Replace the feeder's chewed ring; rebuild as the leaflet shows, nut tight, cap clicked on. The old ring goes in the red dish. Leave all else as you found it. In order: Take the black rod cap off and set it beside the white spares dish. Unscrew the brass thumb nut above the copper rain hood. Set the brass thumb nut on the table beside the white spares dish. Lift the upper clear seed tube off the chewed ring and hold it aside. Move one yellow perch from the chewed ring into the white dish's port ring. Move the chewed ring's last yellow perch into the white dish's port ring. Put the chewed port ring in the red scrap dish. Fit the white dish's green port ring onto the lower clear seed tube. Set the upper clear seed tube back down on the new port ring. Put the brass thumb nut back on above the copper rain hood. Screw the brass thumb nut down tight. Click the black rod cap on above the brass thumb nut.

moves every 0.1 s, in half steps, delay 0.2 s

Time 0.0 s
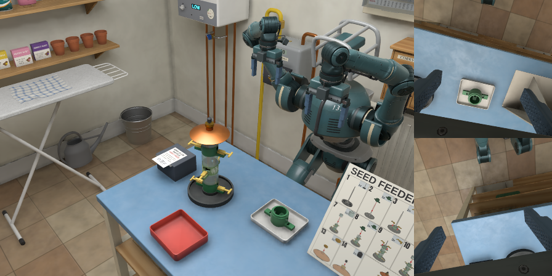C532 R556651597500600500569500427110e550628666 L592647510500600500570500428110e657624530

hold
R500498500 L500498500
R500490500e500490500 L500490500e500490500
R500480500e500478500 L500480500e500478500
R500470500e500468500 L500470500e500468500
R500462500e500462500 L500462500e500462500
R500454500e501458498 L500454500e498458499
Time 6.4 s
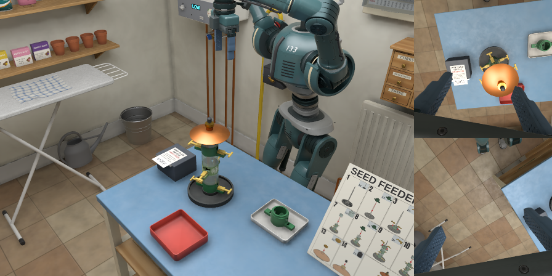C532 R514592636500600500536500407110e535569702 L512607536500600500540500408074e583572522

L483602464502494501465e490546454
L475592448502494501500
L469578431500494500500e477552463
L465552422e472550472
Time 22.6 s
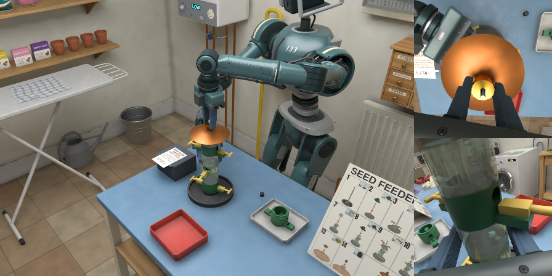C532 R501686505511519402401500488057e512666632 L500651509500600500569500427029e574606500

L500498500500382500500
R500496500498500499500 L501498498500382500500
L502498499498382499500
L502498499498382499500e503484505
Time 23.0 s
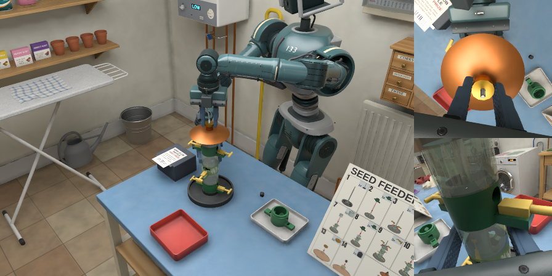C532 R501686505512519402401500488057e512666632 L500651509500600500600500506029e574604501

L502498499498382499500
L502498499498382499500
L502498499498382499500
L504498499498382499500e504484507
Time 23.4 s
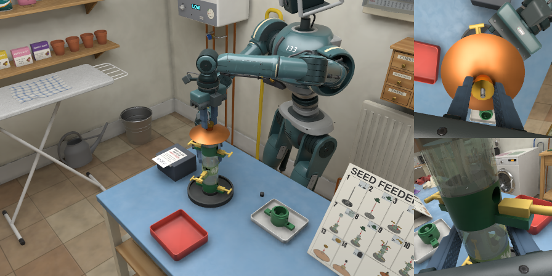C532 R501686505512518402401500488057e512666632 L500651509500600500560500580029e575601502

L504498499498382499500
L504498499498382499500
L504498501498382499500
L504498501498382499500e502480509
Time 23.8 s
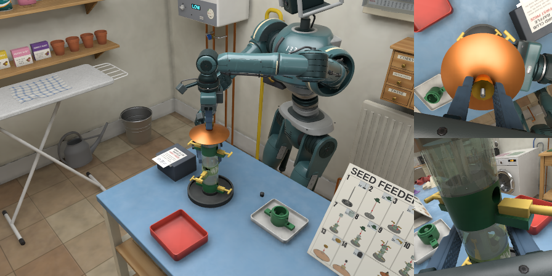C532 R500686505511518402401500488057e512666632 L500651509500600501478499598029e575599503

L504498501498382499500
L504498501498382499500
L504498501498382499500e499498502
L504498501498382499500
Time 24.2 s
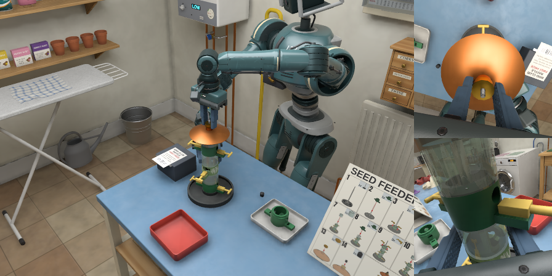C532 R500686505511518402401500488057e512666632 L500651509499600500411499546029e575595505

L504498501501382498500e499506498
L502498501500382500500
L502498501500382500500
L502496501500386500500
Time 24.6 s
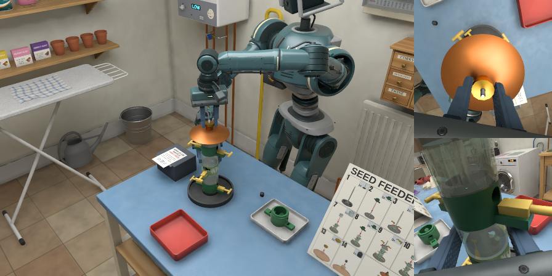C532 R500686505511518402401500488057e512666632 L500651509500600500407499462029e575596505

L502496501500406500500
L502496501500436500510
L502498501500488500509
L502498501500538500500
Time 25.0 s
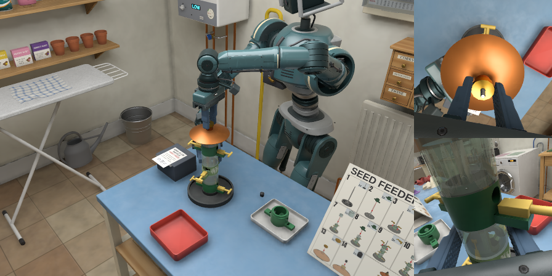C532 R500686505511518402401500488057e512666632 L500651509500600500452500412029e575594506

L501500502500582500500
L499500502500608500500
L500500500501618498500
L500500500501620498500e497512495
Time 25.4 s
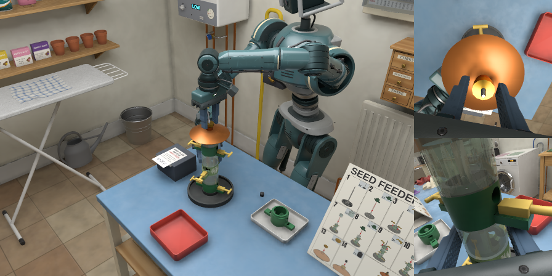C532 R501686505511518402401500488057e512666632 L500650509499600500415499447038e576596505

L500500500500620500500
L502500501500620500500
L501500502500620500500
L499500502500622500500
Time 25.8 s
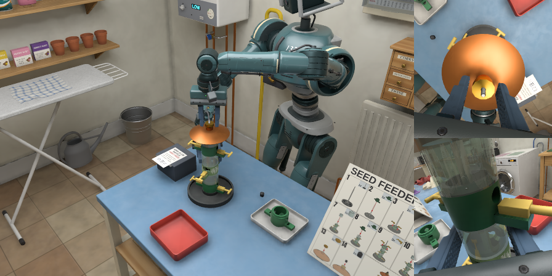C532 R501686505511518402401500488057e512666632 L500650509500600500405500532038e575599503

L500500500500622500500e499508498
R500498500 L500498500500620500500
L499498502500620500500
L502500501501620498500
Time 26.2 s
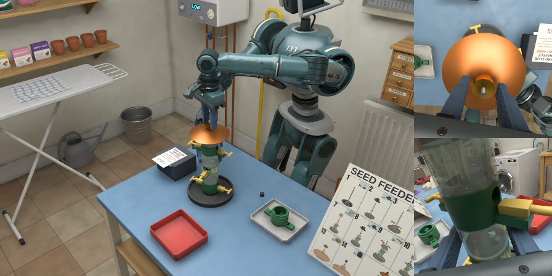C532 R501686505511518402401500488057e512666632 L500650509500600499465500594038e575601502

L502500501501620498500
L500500500502620501500
L499500502502622501500e499506498
L500500500500622500500
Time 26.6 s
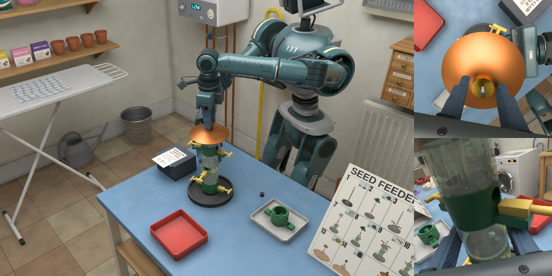C532 R500686505511518402401500488057e512666631 L500650509500600500551500586038e574605501

L500498500500620500500
L502500501500620500500
L500500500500620500500
L500500500501620498500e500504500
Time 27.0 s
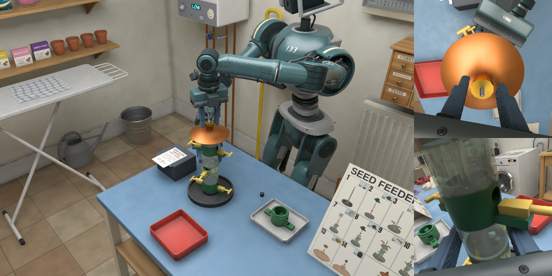C532 R500686505511518402401500488057e512666631 L500650509499600500599501515038e574607500

L499500502501620498500
L499498502500622500500
L500500500500622500500
L502500501500616500500
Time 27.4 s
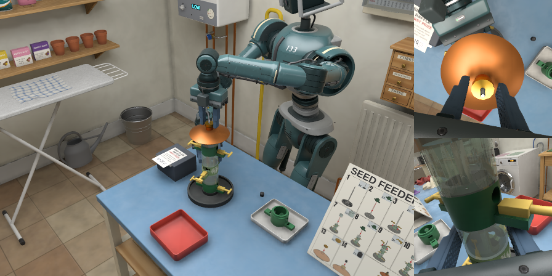C532 R500686505511518402401500488057e512666631 L500650509500600500565500424038e574608500

L502500501500596500500
L500500500500568500483
L499500502500538500500e499496502
hold
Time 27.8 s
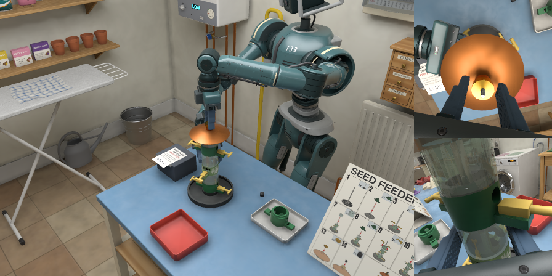C532 R501686505511518402401500488057e512666631 L500650509499600500512500401037e574610499

hold
hold
hold
L499498502500474500500
L499498502500446500492
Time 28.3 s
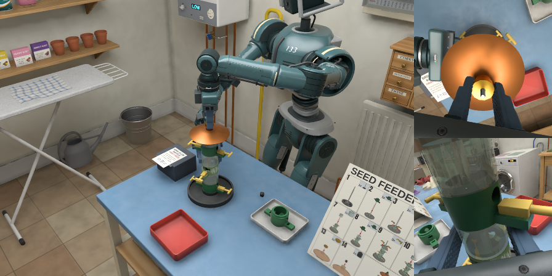C532 R501686505511518402401500488057e512666631 L500650509500600500506500400027e574609500

L499498502500416500500
L499498502500394500500
L500498500500382500500e501488502
L500498500500380500500
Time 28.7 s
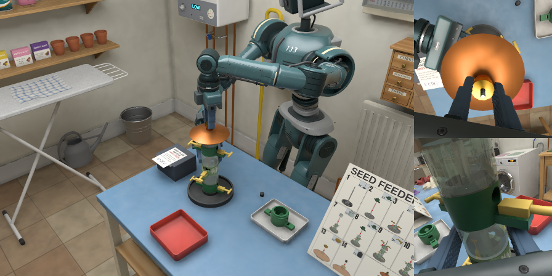C532 R501686505511518402401500488057e512666632 L500650509500600500550500414027e574609500

L500498500500378500500
L500498500500378500500
L502498501498380499500
L502498501498380499500e503484505
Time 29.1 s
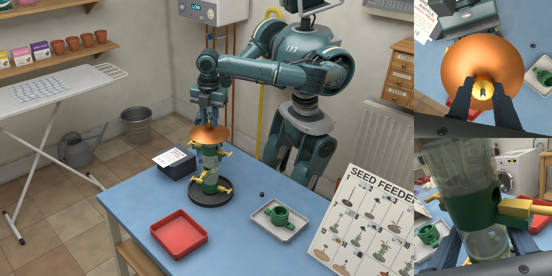C532 R500686505511518402401500488057e512666631 L500650509500600500599500485027e574607500

L502498499498378499500
L502498499500378500500
L502498499500380500500
L504498499498380499500
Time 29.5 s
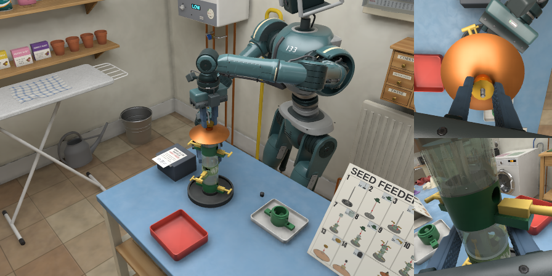C532 R500686505512518402401500488057e512666631 L500650509500600500566500575027e574605501

L504498501498378499500e503484505
L504498501498378499500
L504498501498380499500
L504498501498380499500
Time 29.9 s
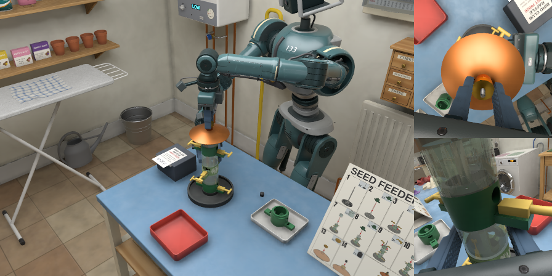C532 R500686505512518402401500488057e512666631 L500650509500600500484500599027e575602502

L504498501498380499500e502482509
L504498501498380499500
L504498501498378499500
L504496501500380500500
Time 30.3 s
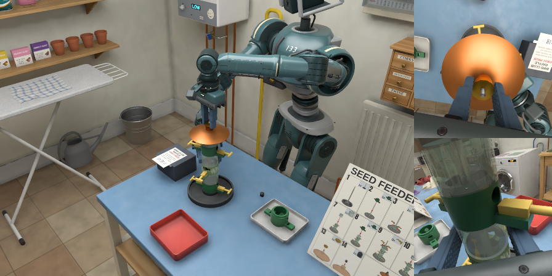C532 R500686505511518402401500488057e512666631 L500650509499600500419499559027e575600503

L504496501500380500500
L503496503500380500500e499480510
L501496502500380500500
L502496501500384500500
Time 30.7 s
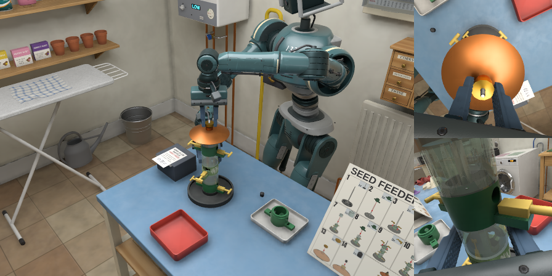C532 R500686505511518402401500488057e512666632 L500650509499600500403499474027e575597504

L502496501500404500500
L502496501500434500511
L502496501500486500500
L502498501500538500500
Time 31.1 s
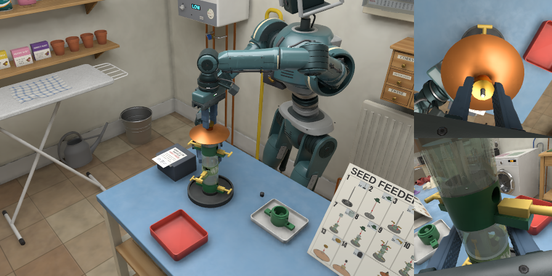C532 R500686505511518402401500488057e512666631 L500650509500600500447500415027e575594506

L500502500501580498500
L500502500501608498500e497510495
L499500502500618500500
L499500502500620500500
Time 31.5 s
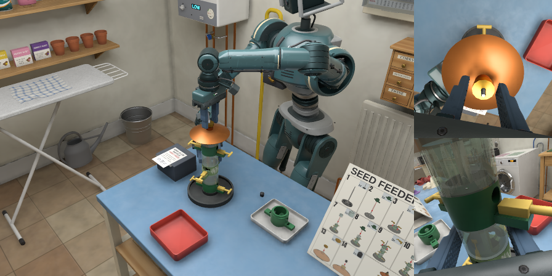C532 R501686505511518402401500488057e512666631 L500650509500600500422500438038e575596505

L500502500500620500500
L501500498500620500500
L500500500500622500500
L499500502500622500500e499508498
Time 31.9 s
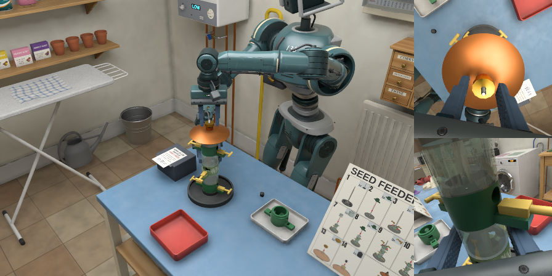C532 R501686505511518402401500488057e512666631 L500650509500600500402500521038e575599503

L500500500500620500500
L502498501500620500500
L502500501501620498500
L500502500501620498500
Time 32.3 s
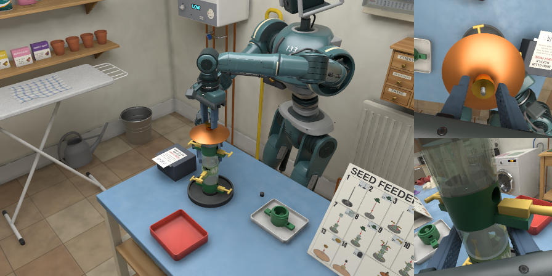C532 R501686505511518402401500488057e512666631 L500650509500600500455500589038e575602502

L499500502500620500500e497508497
L500500500500620500500
L500498500502620501500
L500500500502622499500
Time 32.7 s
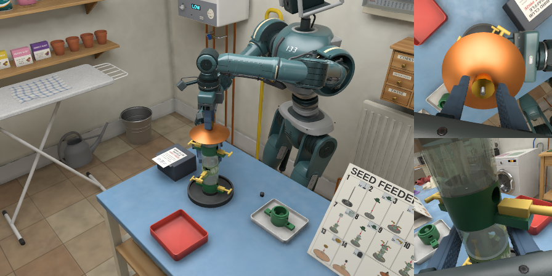C532 R500686505511518402401500488057e512666631 L500650509500600499541501591038e575604501

L500500500500622500500e496504499
L499500502500620500500
L501498502500620500500
L500500500500620500500
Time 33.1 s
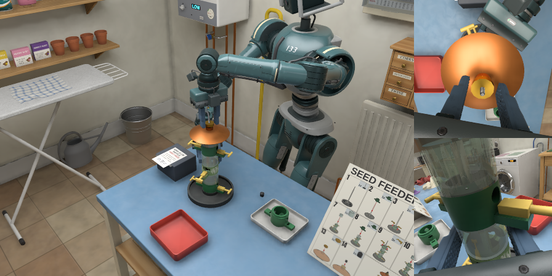C532 R500686505511518402401500488057e512666631 L500650509500600500597500525038e574606501

L500502500500620500500
L500500500501620498500
L500500500501620498500e498502501
L500500500500618500500
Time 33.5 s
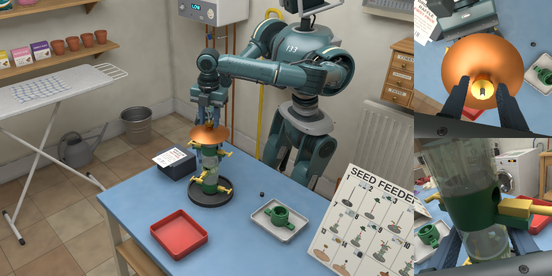C532 R500686505511518402401500488057e512666631 L500650509500600500581500441038e574609500

L500498500500596500500
L502500501500570500483
L500500500500538500500
hold
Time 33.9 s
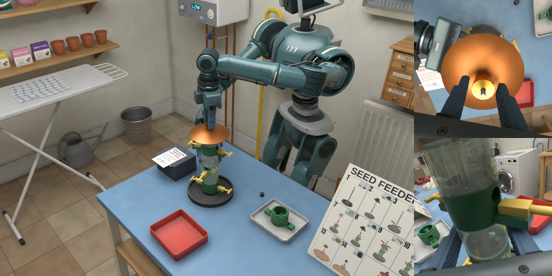C532 R501686505511518402401500488057e512666631 L500650509500600500518500402038e574610500

L499500502
L499500502500500500500
hold
hold
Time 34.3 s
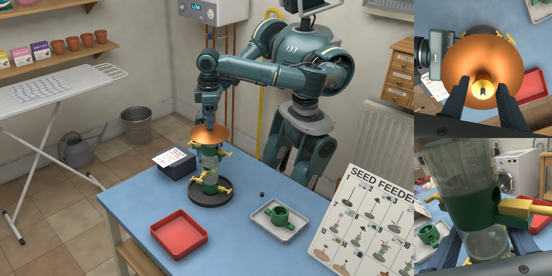C532 R501686505511518402401500488057e512666631 L500650509500600500507500400036e573610500

hold
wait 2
L501500502500476500490
L501500502500446500500
L501500502500416500500
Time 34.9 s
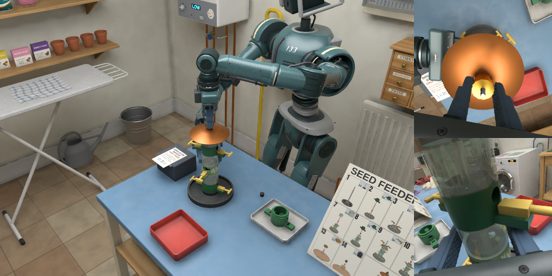C532 R501686505511518402401500488057e512666631 L500650509500600500508500400028e573610500

L499500502500392500500e503488503
L500500500500380500500
L502500501500378500500
L502500501500380500500
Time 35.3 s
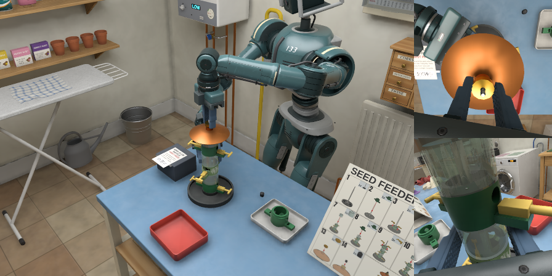C532 R501686505511518402401500488057e512666631 L500650509500600500568500427028e574608500

L502500501500380500500
L502500501498378499500e503488503
L502500501498380499500
L502500501500380500500
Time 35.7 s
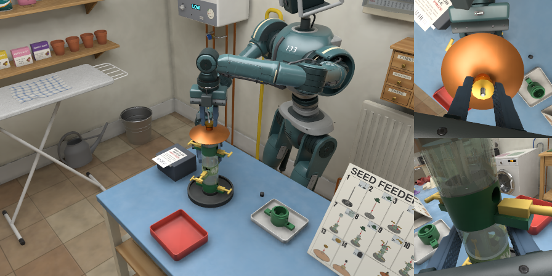C532 R500686505511518402401500488057e512666631 L500650509500600500600500507028e574606500

L502498501500378500500
L502498501500378500500e503486505
L502498501498380499500
L504498501498380499500
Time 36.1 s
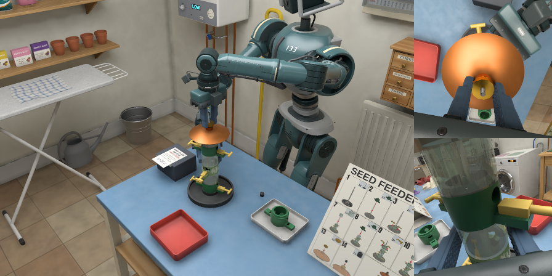C532 R500686505511518402401500488057e512666631 L500650509500600500558500582028e574604501

L504498501500380500500
L502498501500380500500e503486505
L502498501500378500500
L502498501498378499500
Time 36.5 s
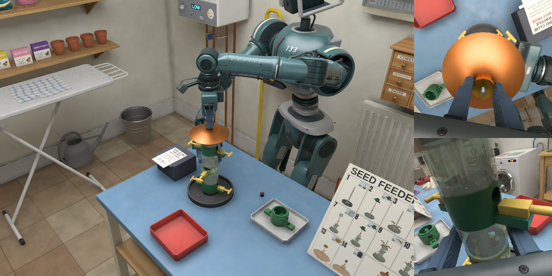C532 R500686505511518402401500488057e512666631 L500650509500600500474500596027e575602502

L502498501498378499500
L502498501498380501500e502482509
L502498499498380499500
L502498499500380500500
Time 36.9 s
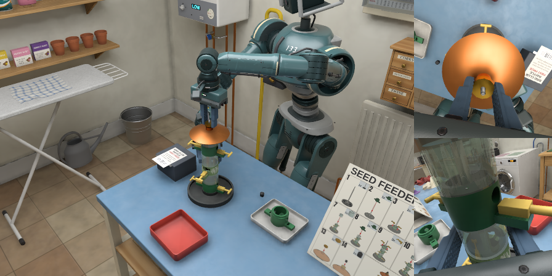C532 R500686505511518402401500488057e512666631 L500650509500600500408500539027e575599503

L502498499500378500500
L502498499498378499500
L502498499498384499500e501480511
L502498499500404500500
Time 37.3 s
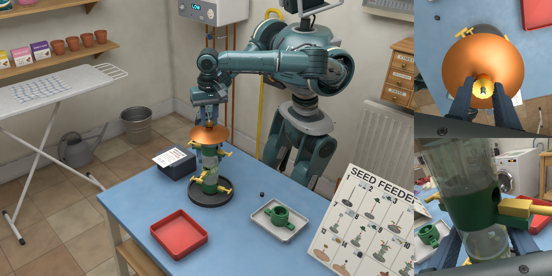C532 R500686505511518402401500488057e512666632 L500650509500600500411500454027e575596505

L502498499498434499511
L502498499498486499500
L502498501500538500500
L502500501500582500500
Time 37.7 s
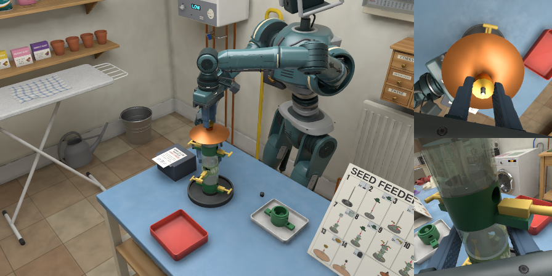C532 R501686505511518402401500488057e512666631 L500649509500600499450499413038e575594506

L500502500500608500500
L500500500501618498500
L500500500501620498500e497510497
L500500500500620500500
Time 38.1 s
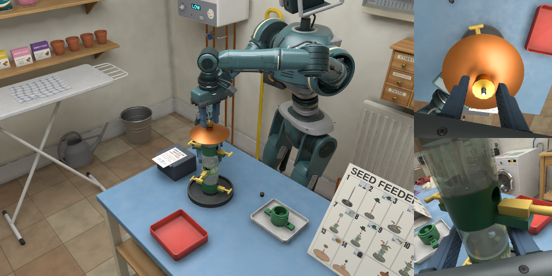C532 R501686505511518402401500488057e512666631 L500650509500600500406500467038e575597504

L499500502500620500500
L499500502500620500500
L500500500500622500500
L502500501501622498500
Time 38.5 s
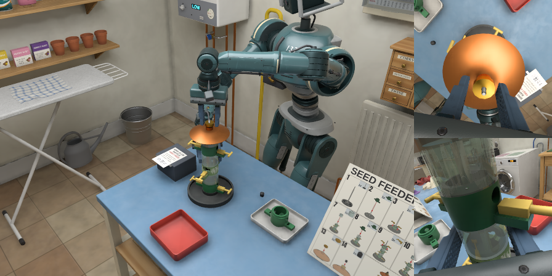C532 R501686505511518402401500488057e512666631 L500650509500600500409500542038e575600503

L500500500500620500500e497508497
L500500500500620500500
L500498500502620501500
L500500500501620498500
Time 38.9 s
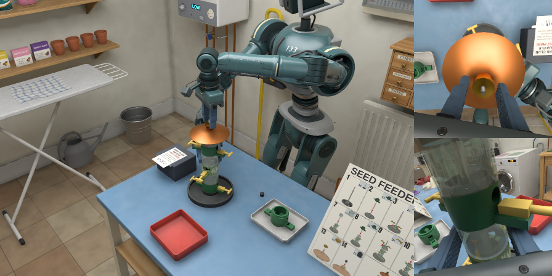C532 R500686505511518402401500488057e512666632 L500650509500600499476501597038e575602502

L500502500500620500500
L499500502500622500500e499506498
L500500500500622500500
L500500500501620498500
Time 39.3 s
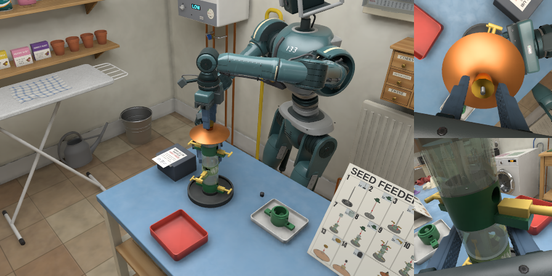C532 R500686505511518402401500488057e512666632 L500650509500600500560500580038e574605501

L502500501501620498500
L500498500500620500500
L500500500502620501500e501504498
L500500500500620500500
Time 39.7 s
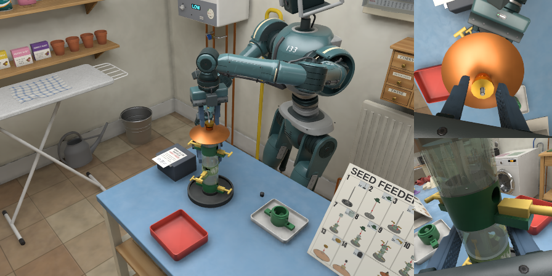C532 R500686505511518402401500488057e512666631 L500650509500600499600500503038e574607500

L499500502500620500500
L499500502501622498500
L502500501501616498500
L500500500500596500500
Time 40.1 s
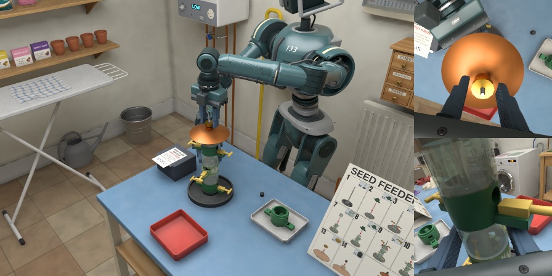C532 R501686505511518402401500488057e512666631 L500650509500600500566500425038e573609500

L500500500500570500483e502498501
L500500500500538500500
hold
L500500500500502500500
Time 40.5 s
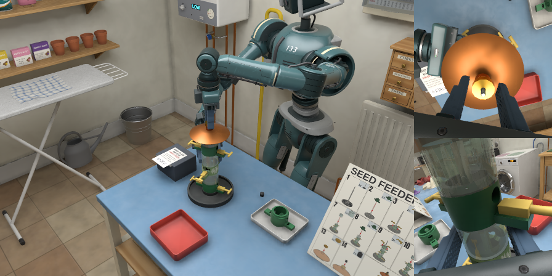C532 R501686505512518402401500488057e512666631 L500650509500600500509500400033e573609500

hold
hold
L499500502500474500490
L499500502500446500500
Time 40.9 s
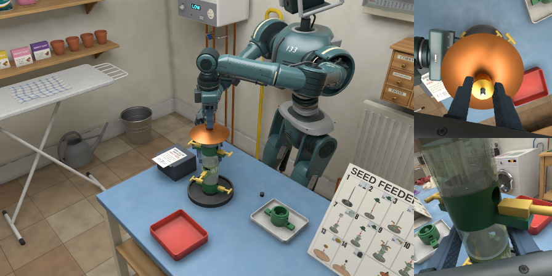C532 R501686505511518402401500488057e512666631 L500650509500600500506500400028e573609500

L499498502500416500500
L499498502500394500500
L500498500499382502500
L500498500499378502500e504488501
